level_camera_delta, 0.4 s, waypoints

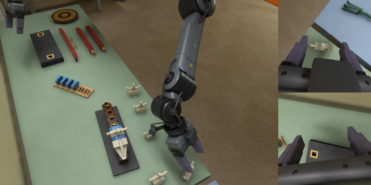R -606 599 1012, -22 91 -35, -76 7 65, 94. L 177 683 363, 47 82 -32, -56 0 -83, 72. Base. Camera 809, 0 72 69, 100 0 0

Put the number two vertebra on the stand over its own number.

R500500500 L501511499501500500500
